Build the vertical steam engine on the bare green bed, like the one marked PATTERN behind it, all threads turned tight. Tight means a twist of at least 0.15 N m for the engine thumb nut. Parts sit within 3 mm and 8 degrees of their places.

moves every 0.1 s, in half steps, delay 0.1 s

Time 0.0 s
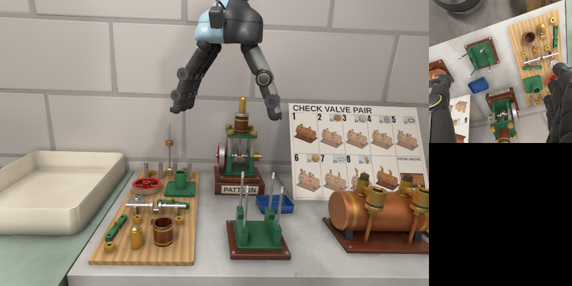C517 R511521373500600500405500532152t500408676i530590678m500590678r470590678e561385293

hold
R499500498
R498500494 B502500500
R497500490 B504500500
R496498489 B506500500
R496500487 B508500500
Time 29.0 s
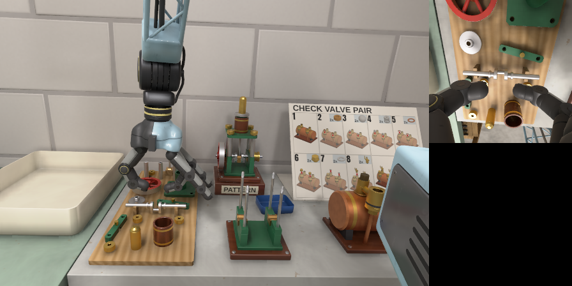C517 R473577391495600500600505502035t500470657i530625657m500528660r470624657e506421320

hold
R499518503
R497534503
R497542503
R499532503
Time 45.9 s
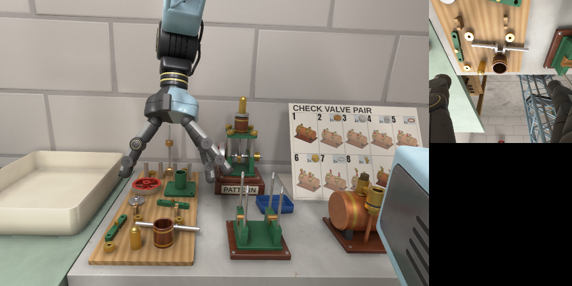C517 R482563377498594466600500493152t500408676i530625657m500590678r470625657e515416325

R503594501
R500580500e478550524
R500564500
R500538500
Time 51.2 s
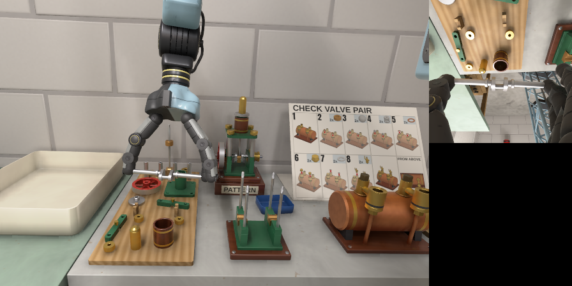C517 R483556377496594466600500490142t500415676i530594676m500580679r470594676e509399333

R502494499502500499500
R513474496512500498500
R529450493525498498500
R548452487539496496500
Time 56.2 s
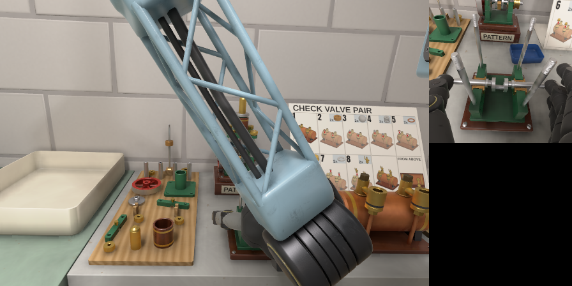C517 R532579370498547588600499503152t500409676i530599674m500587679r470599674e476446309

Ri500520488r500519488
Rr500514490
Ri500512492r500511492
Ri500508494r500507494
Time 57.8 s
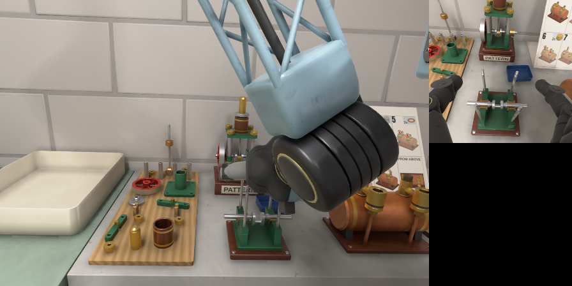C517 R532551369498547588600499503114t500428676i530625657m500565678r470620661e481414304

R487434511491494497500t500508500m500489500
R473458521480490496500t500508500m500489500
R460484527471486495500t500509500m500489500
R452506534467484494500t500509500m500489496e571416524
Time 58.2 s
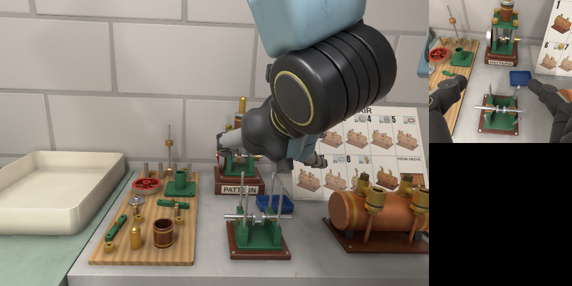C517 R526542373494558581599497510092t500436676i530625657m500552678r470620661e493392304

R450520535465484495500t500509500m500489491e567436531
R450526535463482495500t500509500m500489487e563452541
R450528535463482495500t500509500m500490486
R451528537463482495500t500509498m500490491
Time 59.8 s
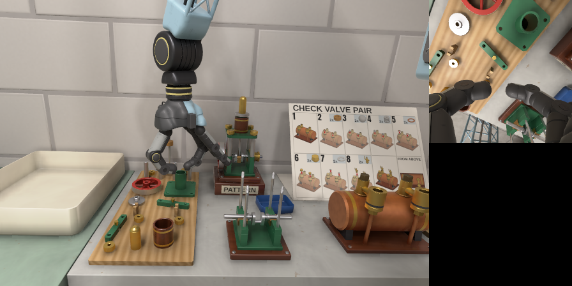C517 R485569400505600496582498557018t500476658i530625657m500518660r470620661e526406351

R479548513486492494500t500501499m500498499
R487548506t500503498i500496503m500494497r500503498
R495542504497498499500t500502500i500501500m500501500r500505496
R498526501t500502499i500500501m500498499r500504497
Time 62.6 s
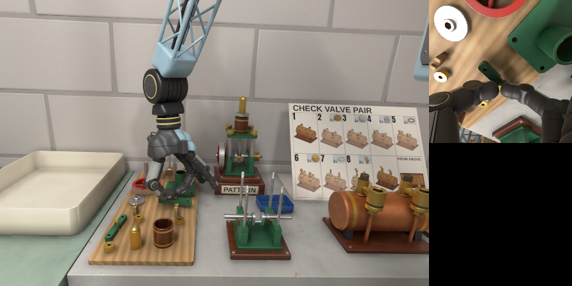C517 R485581399510599491570500572001t500486659i530613667m500510661r470610668e524419355

R551442463500438500500i500495503r500493504e537422490
R551446463499436498500t500509495m500487492r500495503
R553448462499436498500i500499501m500486492r500496503
R552446460499436498500t500510494i500496502m500485491r500496502
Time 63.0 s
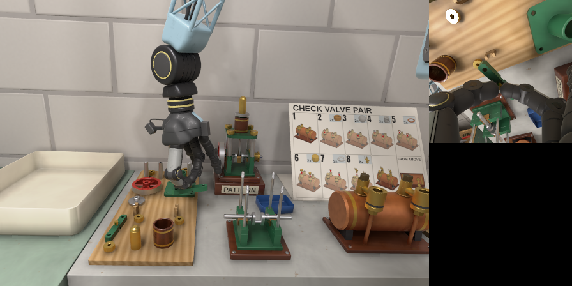C517 R495570392513599497530499595001t500486659i530608670m500510661r470603673e531402352

R552446460497438499500i500496502r500496502
R552446460497438499500
R555446461499436498500i500495502m500484490r500496502
R555446461499436498500i500494503r500496502
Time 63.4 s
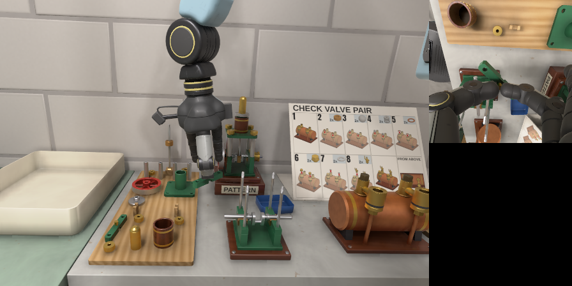C517 R506559384513599503484499599001t500486659i530603672m500510661r470598675e539387346

R552446460499438498500i500494503e550436473
R553448462499438498500i500494503r500498501
R554452464499438498500
R551460463497440499500
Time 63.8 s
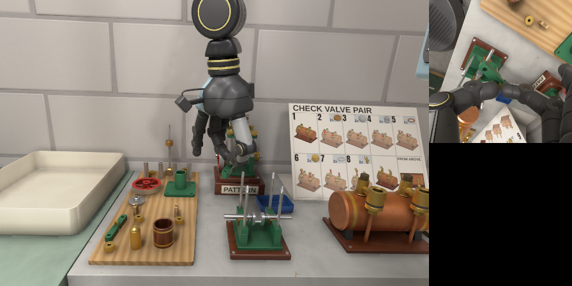C517 R517548376511599509441499581001t500486659i530596676m500510661r470595676e549374340

R541486470497452499500
R526520483500472500500
R510532493500488500500
R499520498
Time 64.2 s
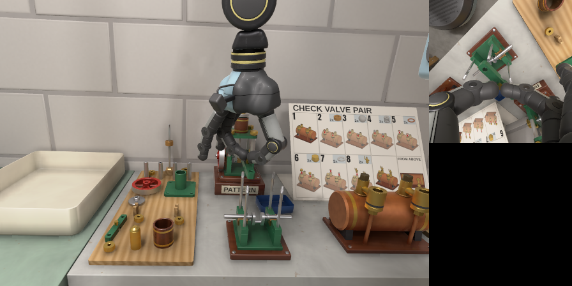C517 R523549372508599511423499564001t500486659i530595676m500510661r470595676e550372338

hold
hold
hold
R498502501499502498500
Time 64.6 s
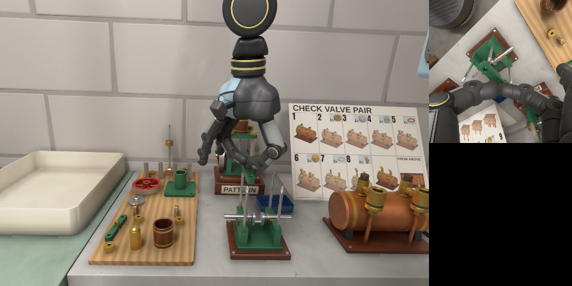C517 R523550372508599511423499564001t500486659i530595676m500510661r470595676e549373339

R498506501496502495500
R496510501496504493500
R498510501496504495500
R497510499
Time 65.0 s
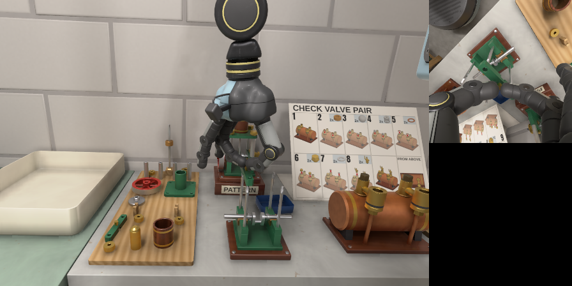C517 R523552372512599508425504566001t500486659i530595676m500510661r470595676e549375341

R500508500
R500510500
R500510500
R500510500
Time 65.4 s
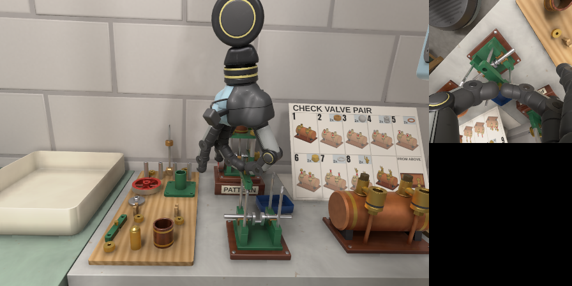C517 R522554372512599508425504566001t500486659i530595676m500510661r470595676e548377342

hold
hold
hold
R502520499
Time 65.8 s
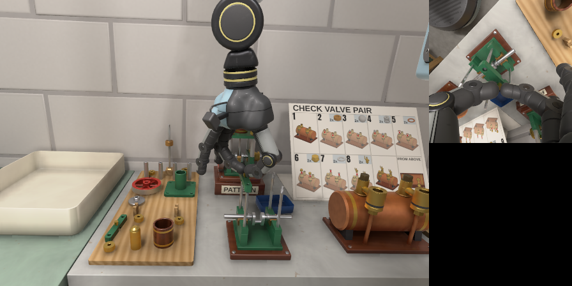C517 R522555372512599508425504566001t500486659i530595676m500510661r470595676e547378343

R502540499
R500550500
R500550500
R500548500
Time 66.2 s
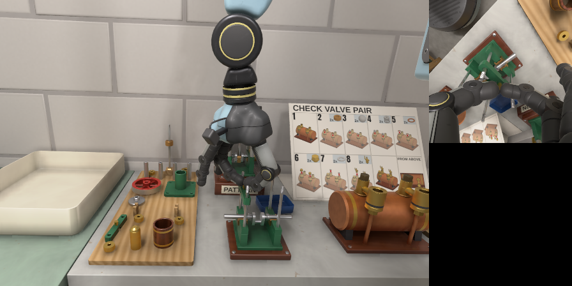C517 R523564372513599508425504566001t500486659i530595676m500510660r470595676e541385345

R500548500e466540513
R500544500e470536510
R500540500t500508495m500488493e470534505
R499526498t500503498m500496498
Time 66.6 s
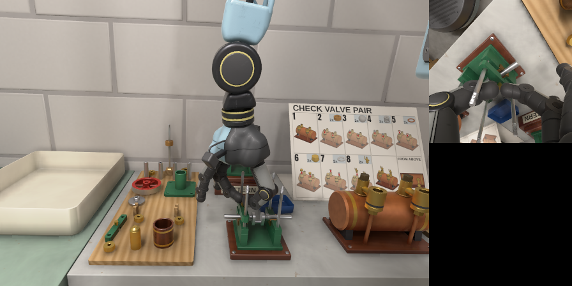C517 R522574372513599508425504566001t500486659i530595676m500510661r470595676e535393348

R500512500t500499500m500501500
hold
Rt500498500
R502502499m500502500
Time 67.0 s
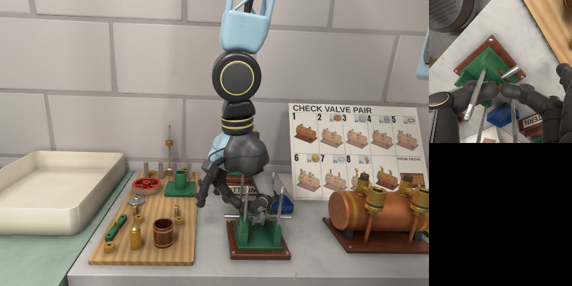C517 R522575372512599508425504566002t500485659i530595676m500511660r470595676e533394348

Rt500496500m500504500
Rt500496500m500505500
Rt500498500i500504498m500504500r500504498
R500482500i500516491m500502500r500516491
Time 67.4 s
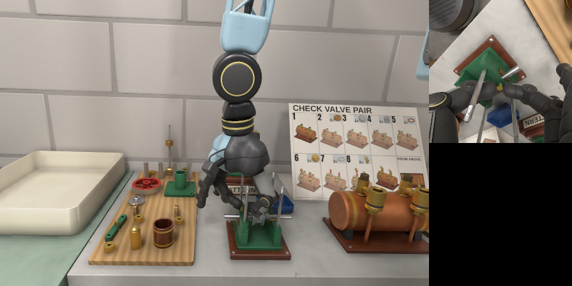C517 R523576372512599508425504566011t500481659i530595676m500515660r470596676e533394348

R500448500t500501500i500522487r500520488
R500420500i500519488m500499500r500516490
R502406499i500514490r500514490
R489418499500508500500t500498500i500508493m500502500r500510492
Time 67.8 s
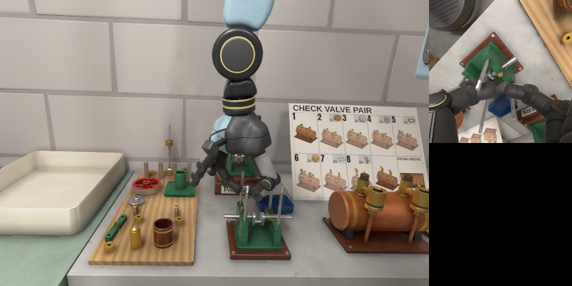C517 R523561372512599509425503566010t500482659i530619662m500515660r470617663e542382344

R465442503501524502500t500498499i500505495r500507494
R438478503499542504500i500503497
R417512504500556506500r500504496e470528510
R409534504501562508500
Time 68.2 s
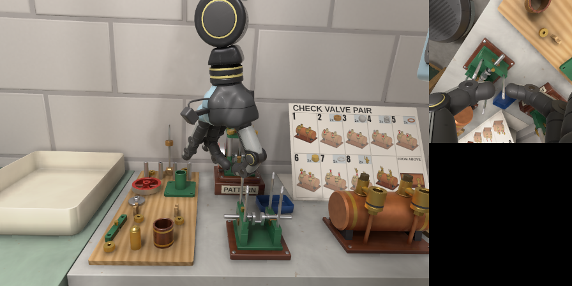C517 R511555372512599506446501584014t500480658i530621661m500517660r470622660e543380342

R405540505502564508500r500504496
R406540503502566508500i500505496
R406540503503566510500r500505496
R407540505505564509500i500502498
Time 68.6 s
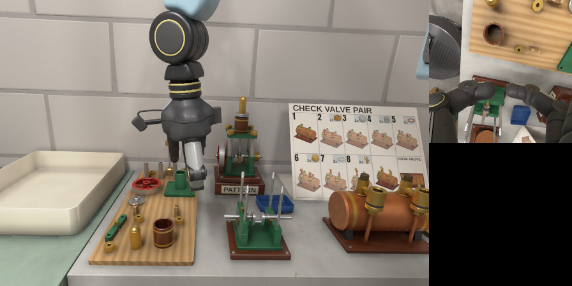C517 R492564373509600502491499600014t500480657i530624657m500517660r470622659e529391343

R407538505506562506500r500502498
R404538503508564504500
R404538503510564505500e421552469
R408538502510562505500e424552466
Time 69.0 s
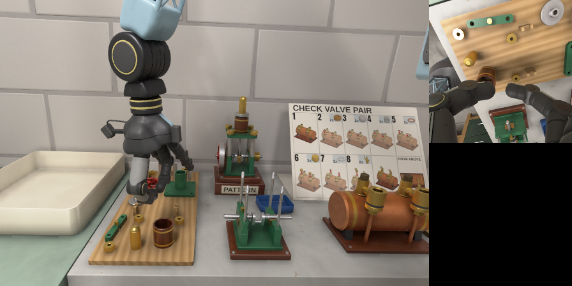C517 R471572374507600503537494593014t500480657i530624657m500517660r470625657e513402338

R413538503508560504500
R423532502508552504500
R439524501506540504500
R465514501505526503500
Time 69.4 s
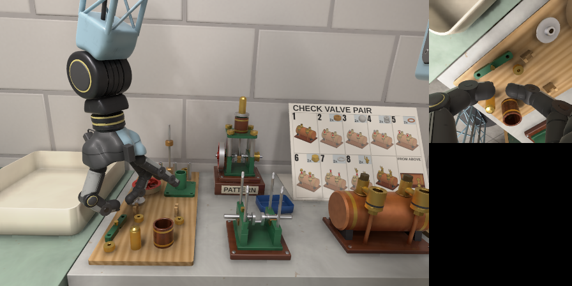C517 R455579375507600505569492572014t500480657i530624657m500517660r470625657e500412332

R487506500
hold
R500498500
hold
R500510500
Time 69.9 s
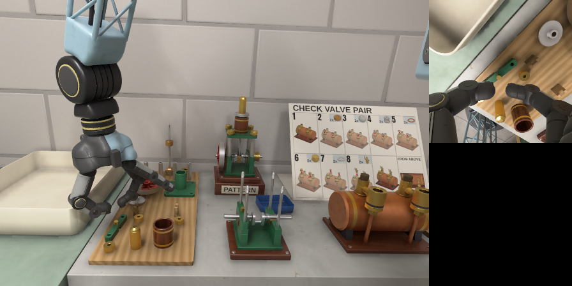C517 R454580375507600506573491568014t500480657i530624657m500517660r470625657e498414330

R500528500
R502540499t500503500m500496499
R502538499t500505500m500495499
R500524500m500495500
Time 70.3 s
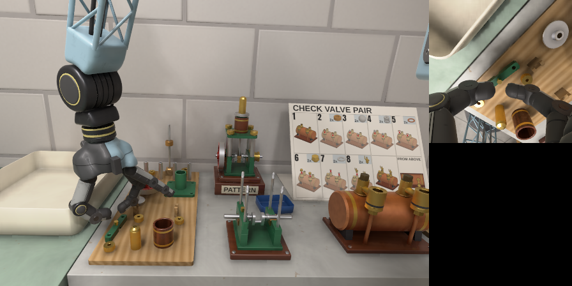C517 R454586375507600506572491568011t500481658i530624657m500516660r470625657e497419331

R500510500t500504500m500495500
Rt500503500m500495500
Rt500503500m500495500
Rt500499500m500499500
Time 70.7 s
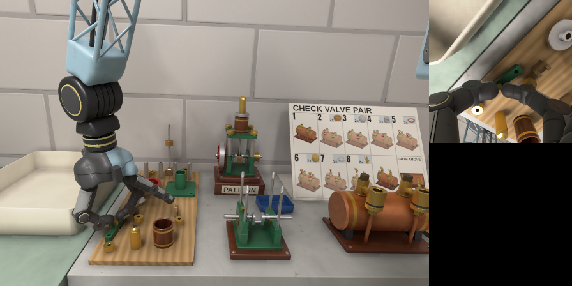C517 R453588375507600506572491568002t500486658i530624657m500510661r470625657e496420332

Rt500502498i500498502m500494496r500498502
Rt500506496i500493506m500489493r500493506
Rt500509494m500485490r500493506
Rt500509495i500492506r500492506
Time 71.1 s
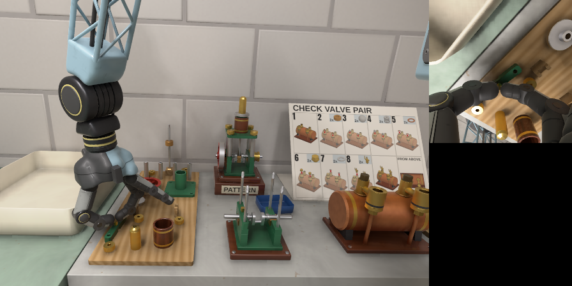C517 R453588375507600506572491568001t500485658i530619662m500510660r470619662e496420332

Rt500510495i500492506r500492506
Ri500492506r500492506
Ri500492505m500484490r500492505
Ri500492505r500492505
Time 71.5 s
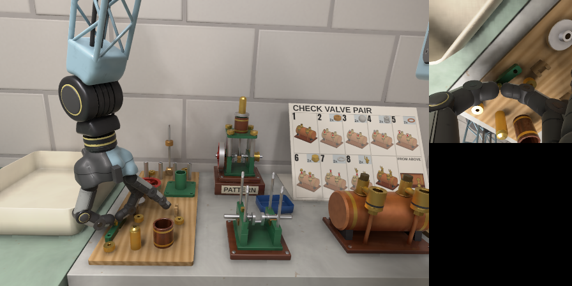C517 R453588375507600506572491568001t500486658i530610669m500510661r470610669e496420332

R500484500i500493504r500492505
R502452499i500492504r500492504
R500424500
R502410499i500494503r500496502
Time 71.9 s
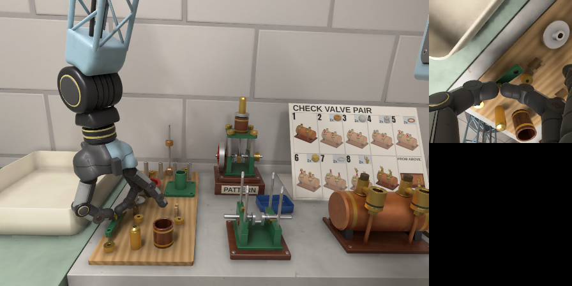C517 R453580375506600506573491568001t500485659i530600674m500510660r470600674e498413330

R510410499t500510493i500494503r500495502
R525414500e541426495
R552428498498498501500e549428501
R585450498497496499500e552434506
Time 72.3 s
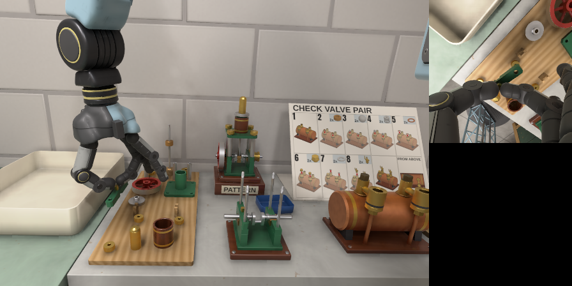C517 R459562375506600506572491569001t500485659i530595676m500510660r470595676e506398328

R606470497499496498500e554444510
R611478498499496498500e556448511
R613478497
R613476497500496500500
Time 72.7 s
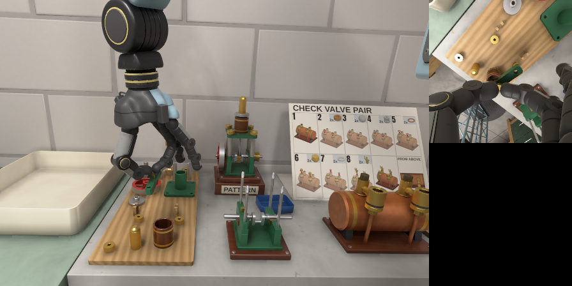C517 R481557374506600506570491571001t500485659i530595677m500510660r470595676e517386330

R612478496
R610478496499496498500
R610478496497496499500
R612478496497496499500
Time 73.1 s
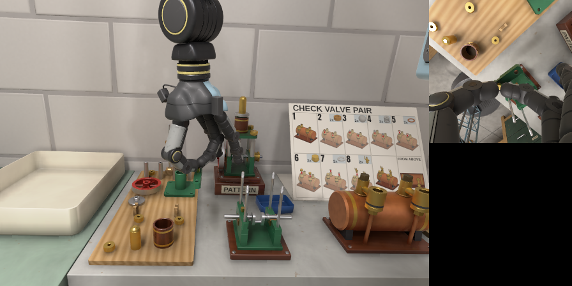C517 R504552373506600507568491573001t500485659i530595677m500510660r470595676e529377331

R613478497499496498500
R613476497499496498500
R608478497499496498500
R606480497
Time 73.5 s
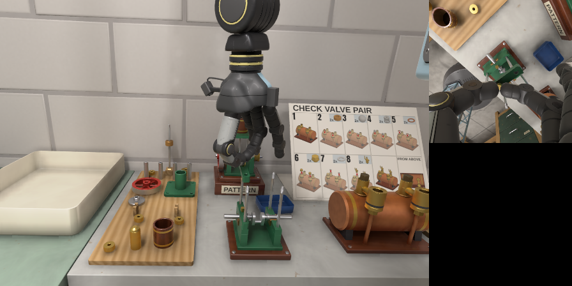C517 R527548373506600507565491575001t500485659i530595677m500510660r470595676e543370332

R585494498499498498500
R552518498
R521528500
R504518499
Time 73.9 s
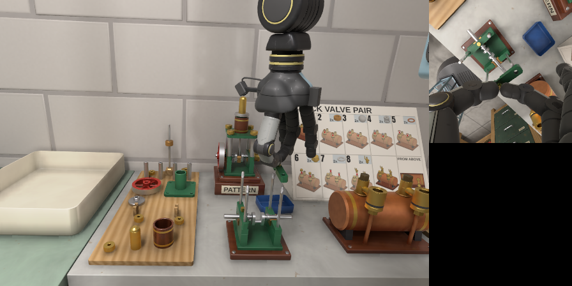C517 R540550372506600506565491576001t500485659i530595677m500510660r470595676e548370335

hold
Rm500485491
hold
R501502502497500503500
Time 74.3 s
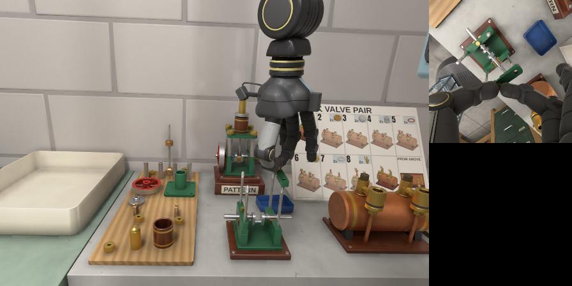C517 R540550372506600506565491576001t500485659i530595677m500510660r470595676e548370335

R503502503493500511500
R506504504490502514500
R508504504488502514500
R503506501491502511500
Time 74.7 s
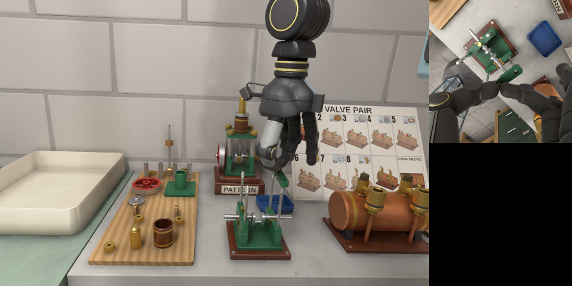C517 R540551373499600500566501575001t500485659i530594677m500510660r470595676e562372342

R501508502
R500510500499500503500
R498508501
R500508500
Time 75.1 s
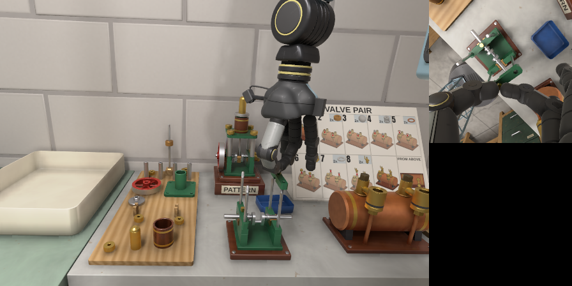C517 R540553373496600498566504575001t500485659i530594677m500510661r470595676e566374345

R502508499
R502508499
R500504500
hold
